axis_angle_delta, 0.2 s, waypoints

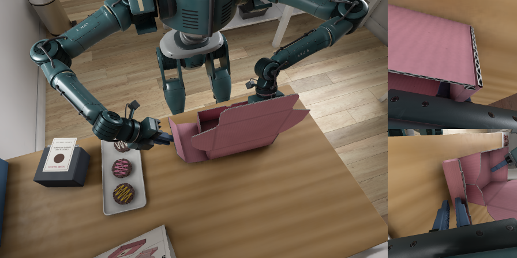R 455 -239 73, 4 69 -72, 3 72 69, 13. L 475 109 23, 48 -1 -88, 4 100 1, 9. Base. Camera 796 -254 724, -48 14 -87, 29 96 -1

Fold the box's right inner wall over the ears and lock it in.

right position: 0.2 2.6 1.6; rotation: 0.99 0.16 -0.01 1.0; gripper: 3.0
left position: 0.2 0.1 -0.3; rotation: 0.36 -0.93 0.07 1.0; gripper: 0.0
base: 0.0 0.0 0.0
